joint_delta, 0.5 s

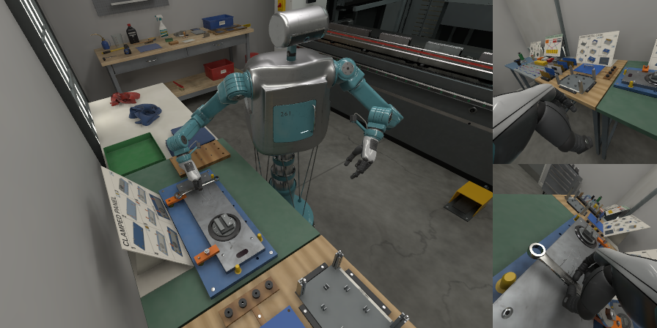R joints -38 30 51 119 73 -71 -38, 241 -482 35, 0 1 -100, 96 28 0, 4, tips 18 32 107, 19 59 109, 6 44 67. L joints 37 41 -31 126 53 -75 53, 441 114 173, -10 -49 -87, -98 19 1, 37, tips 15 -11 124, 15 -82 126, 6 -44 74. Torso joints 365. Base. Camera 1062 -373 828, -75 11 -65, 20 98 -7

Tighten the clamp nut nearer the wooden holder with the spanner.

R564468442560295508752496t499502498i501495497m500500500 L500500500499500500500501t500500500i501501500m500500500 B500500500
